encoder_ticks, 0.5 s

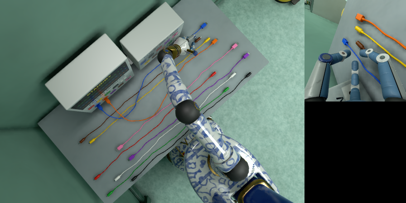R joints -4 67 -28 67 142 -49 111, 634 -316 48, -1 -81 -59, 2 59 -81, 25, tips 0 -21 147, 18 10 147, -18 10 146. Torso joints 551. Base. Camera 454 126 1274, 6 -5 -100, -66 -75 0
2004,2811,1725,2810,3661,1493,3307,25,0,-21,147,18,10,147,-18,10,146,551,0,0,2048

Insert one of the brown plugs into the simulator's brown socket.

2015,2816,1712,2843,3643,1544,3326,25,0,-21,147,18,11,146,-18,10,146,551,0,0,2048
